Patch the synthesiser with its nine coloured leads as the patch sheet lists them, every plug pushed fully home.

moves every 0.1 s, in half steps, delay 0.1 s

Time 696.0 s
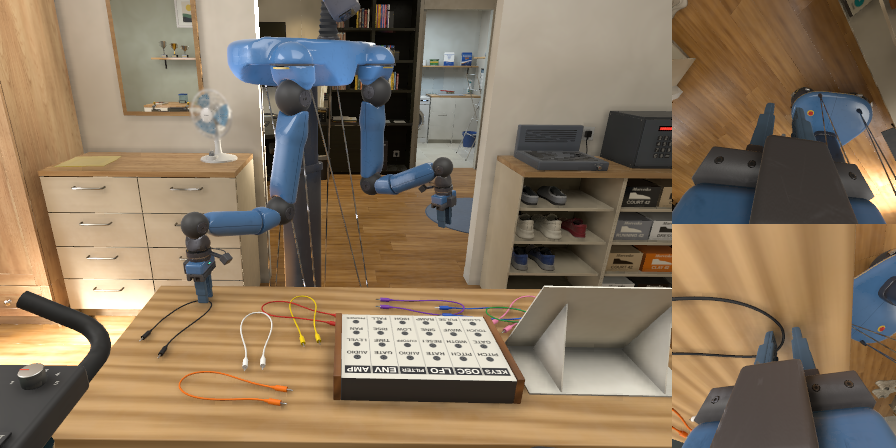C521 R400668530503600500511500599024e449618591 L601651645514599506426514434027e532620685

R499466497495500502500
R501438498495500507500
R506412502493498512500
R517416511495496518500
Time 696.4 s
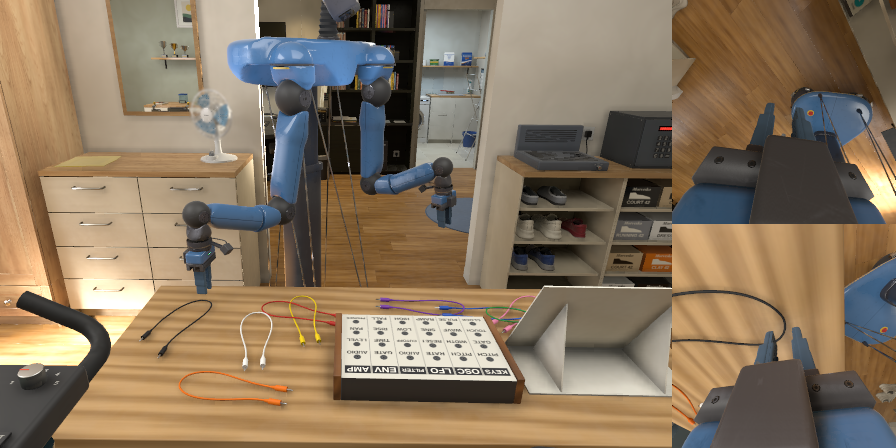C521 R400658530499600496511504599024e450619591 L601651645514599506426514434027e532620685

R528446517500494522500
R526474516504494519500
hold
hold
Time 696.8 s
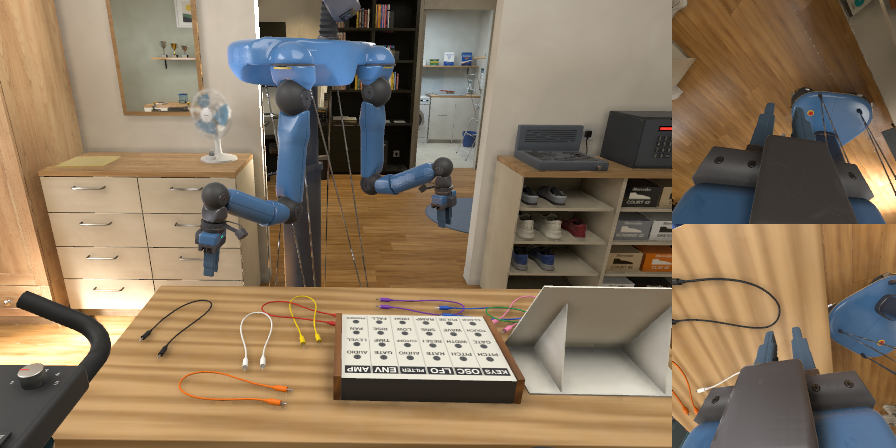C521 R405647533486599496506505600024e455620596 L601651645514599506426514434027e532620685

hold
R500500500
B500499497
B502498490
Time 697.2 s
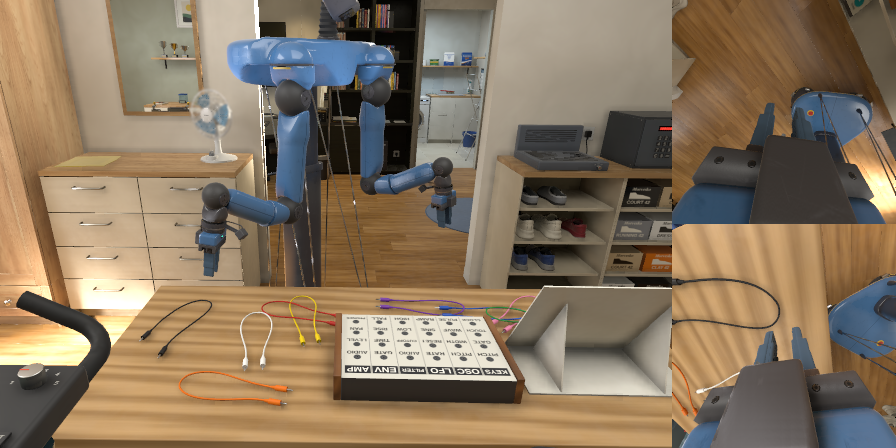C521 R404648533486599496506505600024e455620596 L601651645514599506426514434027e532620685

B504497479
B506495468
B508492458
B510490450
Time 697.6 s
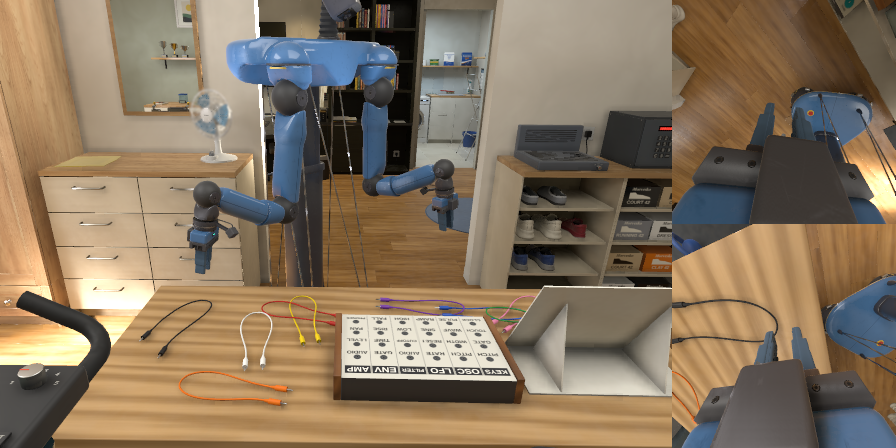C521 R396647537486599497514505599024e452620596 L600651633514599505421514440027e534620680

B512490442
B513489435
B513487429
B513486426
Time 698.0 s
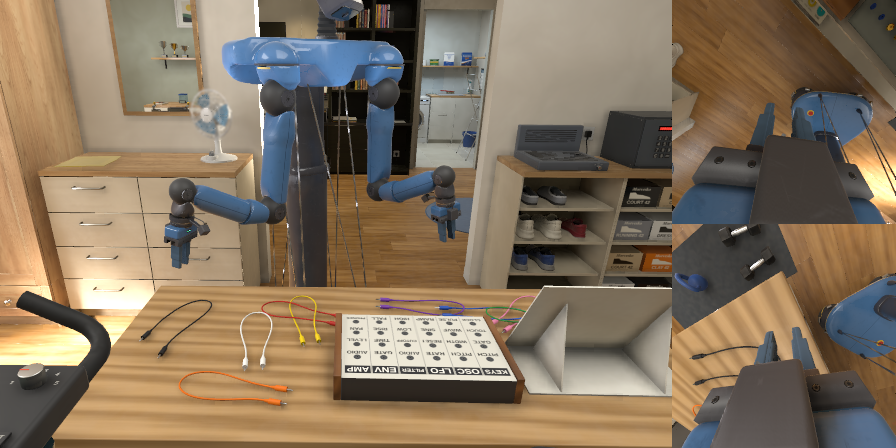C521 R375648548485599500532505595024e442620595 L594651604515599502411514456027e538620664

B514486423
B515486422
B514486423
B514486426
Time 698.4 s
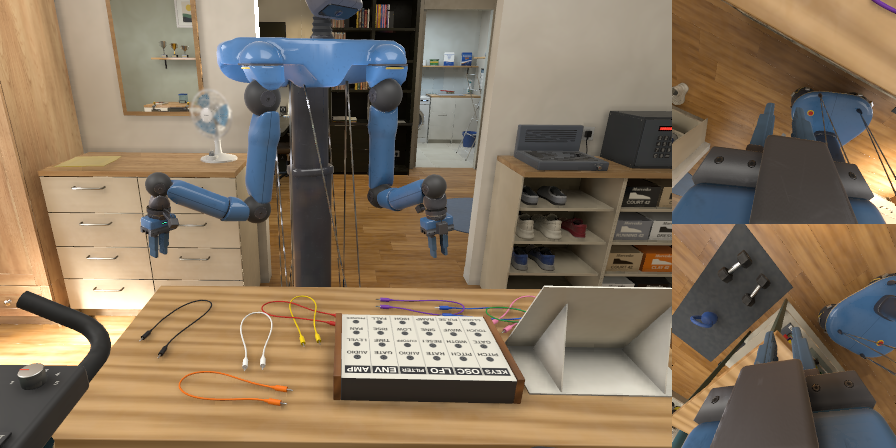C521 R352648567486599503553505584024e428620598 L578651571515599499403514478027e538620642

B513487430
B512489435
B511490442
B510491450
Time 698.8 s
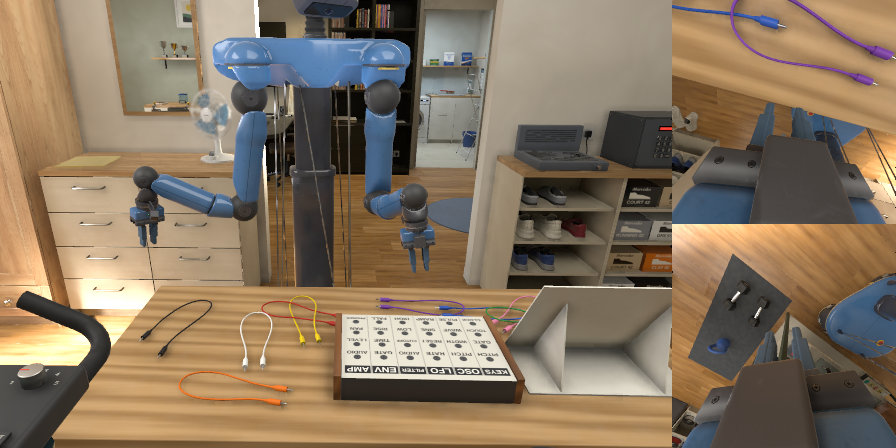C521 R336648589487599506570505571024e417620603 L558651545514599496401514499027e533620622

B508493459
B506495469
B504496479
B502498490
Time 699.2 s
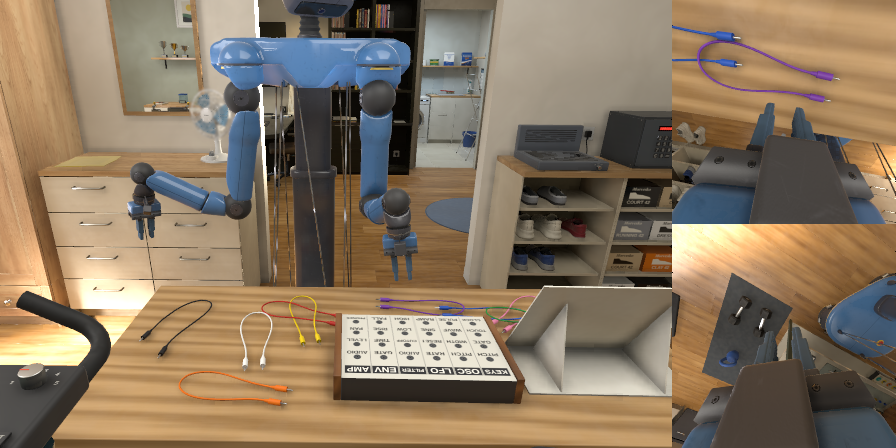C521 R329648602488599508578505563024e410620607 L544651532514599494402514511027e528620611

hold
hold
hold
hold
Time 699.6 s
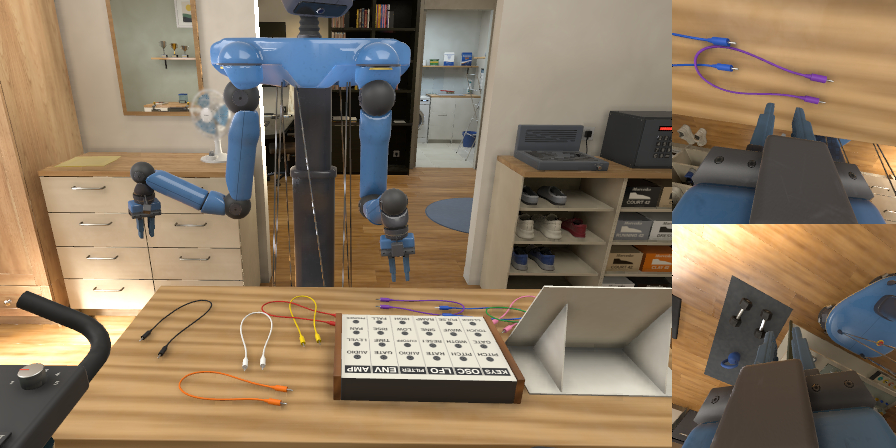C521 R329648603488599508578505562024e409620608 L543651531514599494402514511027e527620610

hold
R502500479497498501504 L488502491502510494500
R506500455495494502500 L476506484507524488500
R513500426493490502500 L457510473512540481500
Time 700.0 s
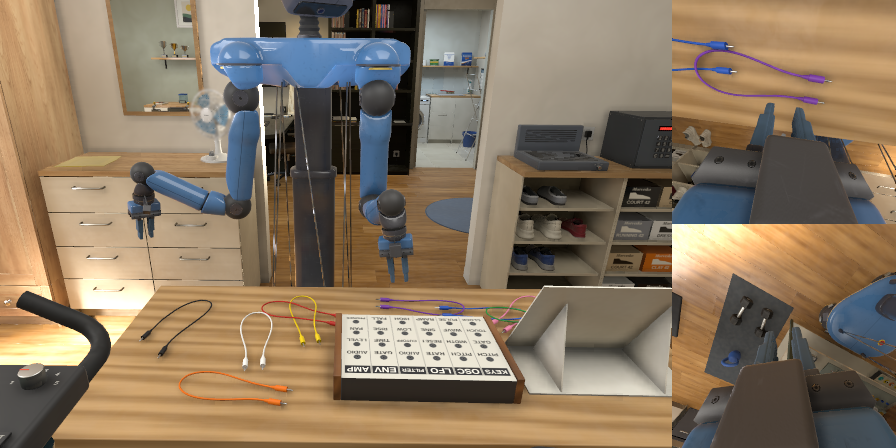C521 R329648600487599506578506563024e410620607 L542651530516599494403517517027e528620609

R523500402490486503500 L437514463514554473500
R533502386489484502500 L422512457517564468500
R543502382487484501500 L413510458517568466500
R553500383485484501500 L408510461521568463500
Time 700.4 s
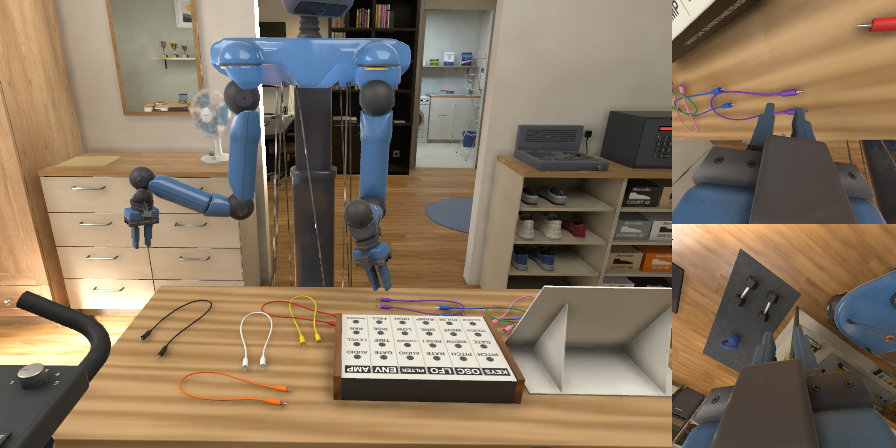C521 R335648578485599498570512570028e412620606 L527654522535593495425532558027e526620601

R562498387485484499500 L406512460523564462500
R573498393486484497500 L406512460525562458500
R580498398485484494500 L409510459527560457500
R587498407486484492500 L410506461530556456500
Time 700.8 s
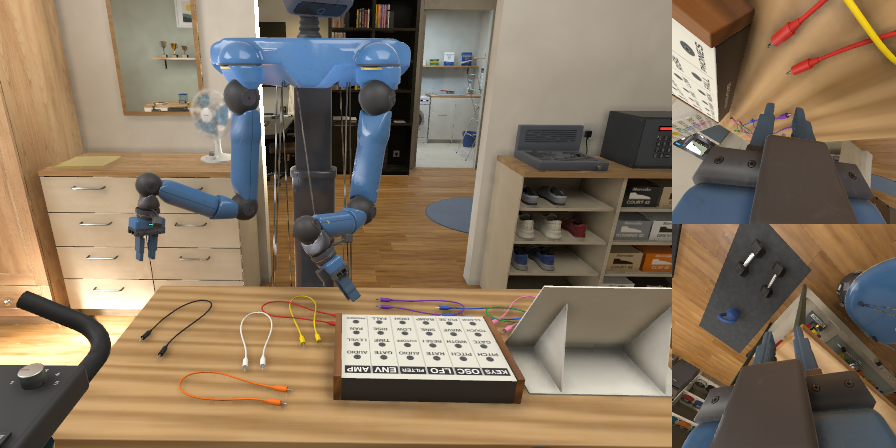C521 R350648553487598487562519577028e416620606 L506657513559580488473534590027e516617589

R594498412486484492500 L410500466530554454500
R601496421486484491500 L414492474529550453500
R606494429487482489500 L422486481527544457500
R608494441487484489500 L440486488521534467500
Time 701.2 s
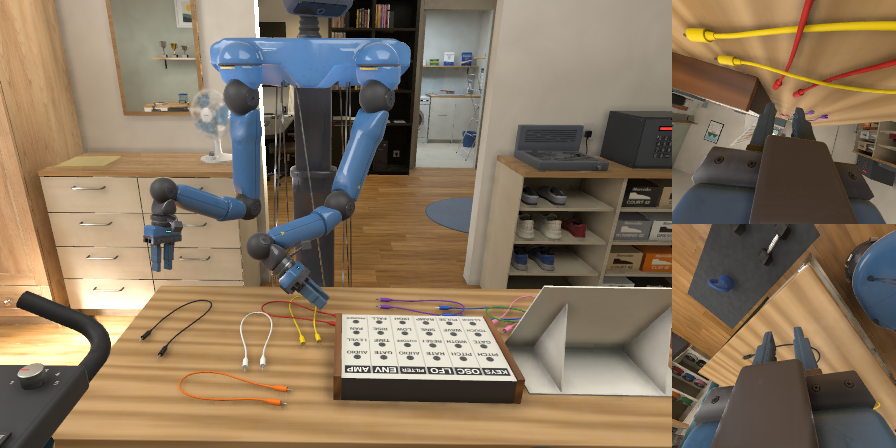C521 R371647535495597476553523582028e419620607 L487656506577559476520512597027e499610577

R602496451491486490500 L462488494512522479500
R581496467493488491500 L484494498506512489500
R557496481495492492500 L496498500
R529498492
